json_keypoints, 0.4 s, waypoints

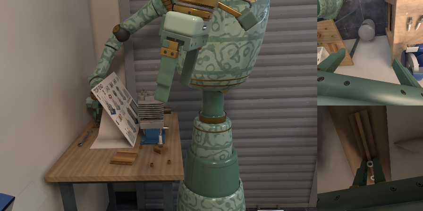R 370 -492 24, 7 -4 -100, -80 59 -8, 15. L 545 389 387, 13 -23 -96, 87 50 0, 110. Base. Camera 814 712 485, -55 -78 -31, -81 59 -4
{"right": {"points": [362.4, -486.8, 143.6, 384.4, -502.2, 25.4, 356.4, -481.8, 22.6]}, "left": {"points": [529.3, 416.4, 502.7, 601.2, 420.9, 386.8, 488.4, 356.2, 387.2]}, "base": [0.0, 0.0, 0.000]}

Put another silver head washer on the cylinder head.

{"right": {"points": [372.8, -474.9, 208.6, 390.5, -487.4, 89.7, 366.5, -469.8, 88.0]}, "left": {"points": [529.4, 416.4, 502.7, 601.2, 421.0, 386.7, 488.5, 356.3, 387.2]}, "base": [-0.1, -0.1, 0.000]}
